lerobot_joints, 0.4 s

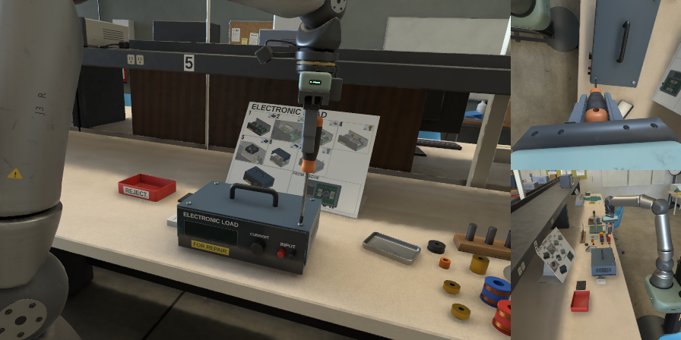R joints 30 7 -10 89 1 84 -140, 387 -280 260, 0 0 -100, 98 18 0, 32. Torso joints 442. Base. Camera -194 -362 388, 91 28 -30, 31 -95 6
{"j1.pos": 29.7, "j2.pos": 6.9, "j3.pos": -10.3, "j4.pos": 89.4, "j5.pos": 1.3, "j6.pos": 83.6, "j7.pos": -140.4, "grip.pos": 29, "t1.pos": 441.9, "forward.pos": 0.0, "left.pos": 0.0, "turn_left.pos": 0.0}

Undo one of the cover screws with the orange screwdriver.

{"j1.pos": 27.3, "j2.pos": 7.6, "j3.pos": -13.4, "j4.pos": 88.2, "j5.pos": 2.1, "j6.pos": 84.4, "j7.pos": -97.7, "grip.pos": 20, "t1.pos": 442.1, "forward.pos": -0.1, "left.pos": 0.0, "turn_left.pos": 0.0}
